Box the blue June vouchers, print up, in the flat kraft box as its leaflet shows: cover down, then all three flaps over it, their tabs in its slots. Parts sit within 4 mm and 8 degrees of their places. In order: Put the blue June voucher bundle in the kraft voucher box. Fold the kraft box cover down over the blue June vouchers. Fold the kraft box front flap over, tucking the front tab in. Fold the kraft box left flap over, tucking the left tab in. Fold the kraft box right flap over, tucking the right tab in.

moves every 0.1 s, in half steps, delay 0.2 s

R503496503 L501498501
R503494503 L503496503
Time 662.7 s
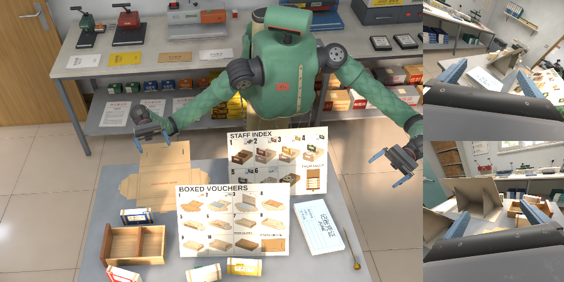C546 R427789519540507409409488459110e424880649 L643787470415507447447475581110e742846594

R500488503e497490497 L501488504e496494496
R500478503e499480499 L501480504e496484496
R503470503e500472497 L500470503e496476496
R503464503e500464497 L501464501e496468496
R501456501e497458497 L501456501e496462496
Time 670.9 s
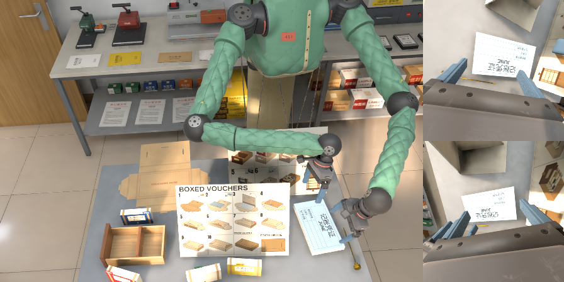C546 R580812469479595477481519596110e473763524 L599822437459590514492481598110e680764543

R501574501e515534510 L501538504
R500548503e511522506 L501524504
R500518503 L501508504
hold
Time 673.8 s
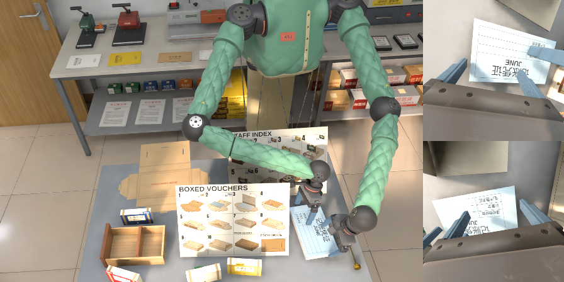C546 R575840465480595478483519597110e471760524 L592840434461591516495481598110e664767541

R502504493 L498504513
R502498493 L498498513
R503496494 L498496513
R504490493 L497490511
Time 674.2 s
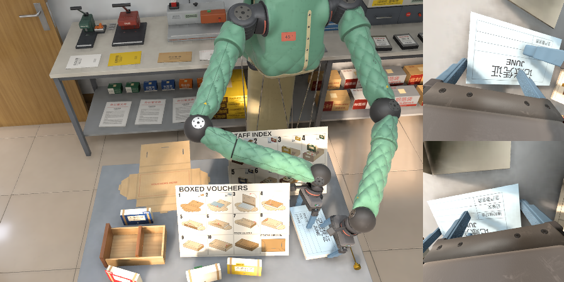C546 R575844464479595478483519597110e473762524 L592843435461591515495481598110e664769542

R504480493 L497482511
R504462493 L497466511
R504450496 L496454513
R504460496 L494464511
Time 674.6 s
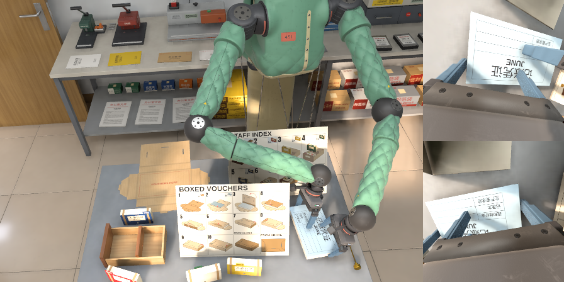C546 R575842463479596479483517597110e473762524 L592841435462591514494482598110e666769542

hold
hold
L496496510
hold
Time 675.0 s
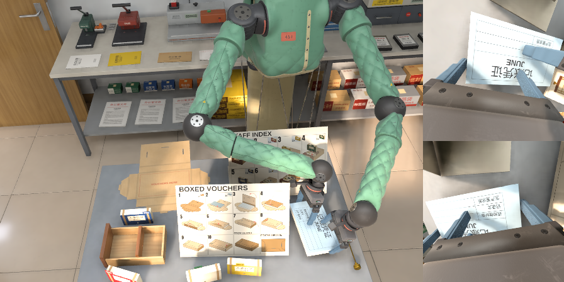C546 R575837464479595479483517597110e472759523 L592836435462591514494483598110e669767542

hold
R514470497 L507474513
R526446498 L518452516501502501500
R535426499496494499500e526474481 L534430520501496501500
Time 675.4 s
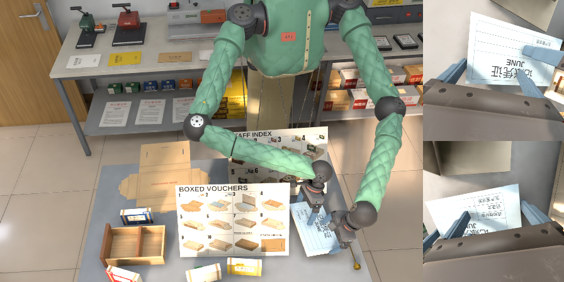C546 R575837464479595479483517597110e472759523 L592836435462591514494483598110e669767542

R540416501496484499500e520466481 L545420526504488501500
R542414504496478499500e520466481 L553418535504482501500
R545418509496474499500 L557424542503478503500
R546430516496472499500 L561434552503474503500
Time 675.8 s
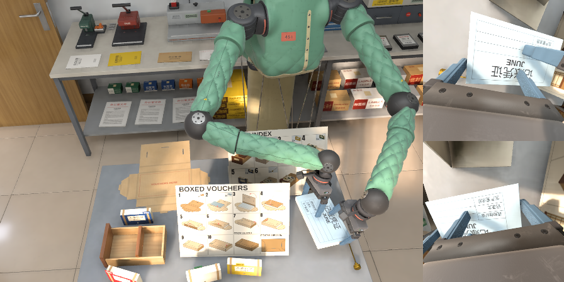C546 R582823465480595477475517595110e474754520 L601822438461592510486483598110e681764544

R548440521496470499500 L560442559504474504500
R550448526496470499500 L562452565504474504500
R553454529497470497500 L562458568503474503500
R555462534497470497500 L562466573504474501500e572512555
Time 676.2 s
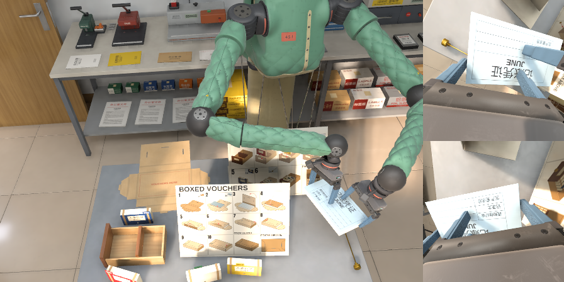C546 R591810470486595473455518588110e476748518 L615809447459591501465483592110e703762553

R559466538497472497500 L562470576504474501500
R563468542497474497500 L562474579503476503500
R560470542497476497500e541490485 L558474575503482503500
R550476535497482497500 L544480560503488503500
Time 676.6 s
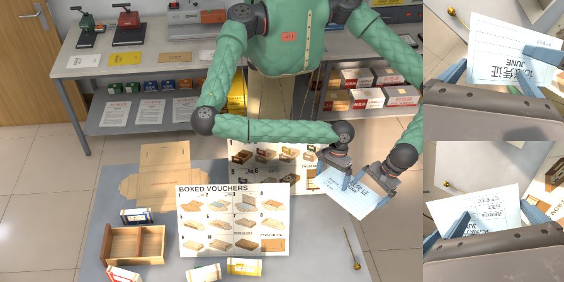C546 R602804478492595471438518576110e481745515 L630803461460592492446484582110e723762567

R538480525497490497500 L529482544503494503500
R521488510 L508490526503498503500
R510492502
hold
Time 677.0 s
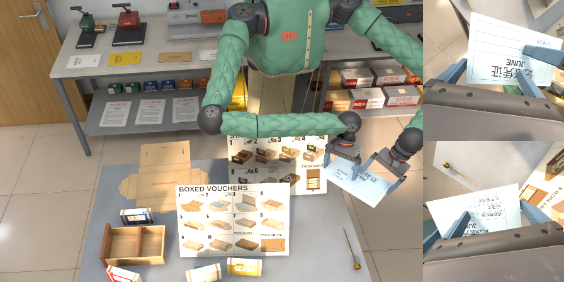C546 R610800485495595470430518569110e487743513 L641799471461591488438483577110e736761578

hold
hold
R506486500 L490490510
R504474499e507486499 L489478508e486492488
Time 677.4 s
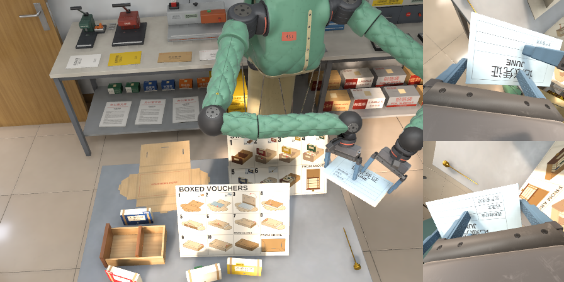C546 R610800485495595470430518569110e488743513 L641800471461591488437483576110e737761579

R504460499e507472499 L490464507e486476488
R504446499e507464499 L489452505e486466488
R504444499e507464499 L489450508e486466488
R503446497e507462499 L487448507e486466488
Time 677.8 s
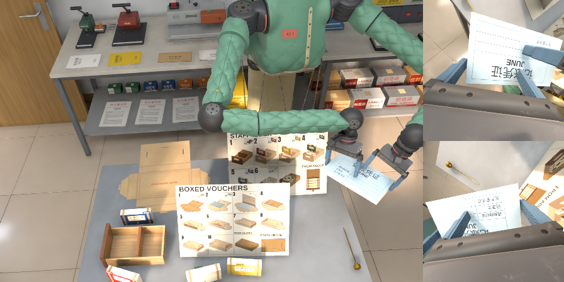C546 R611795485495595470430518569110e488739513 L641794472461591488437483576110e737758579

R503450497e507464499 L489454505e486466488
R506452497e507464499 L489454505e486466488
R506454497e507466499 L490456507e486468488
R504456499e507468499 L489460508e486470488
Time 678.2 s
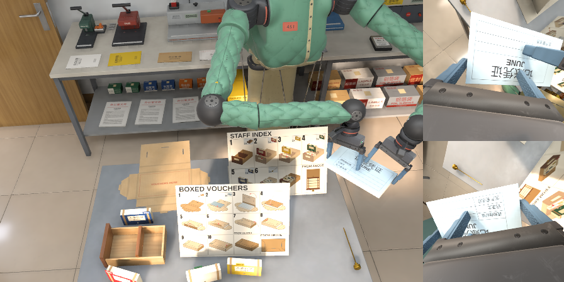C546 R610785485495595470430518569110e487730513 L641785471461591488437483576110e737749579

R504456499e506470500 L487460507e486472488
R504456499e507470499 L487460507e485472487
R504458499e507470499 L487460507e486472488
R504460499e507472499 L489462508e485474490
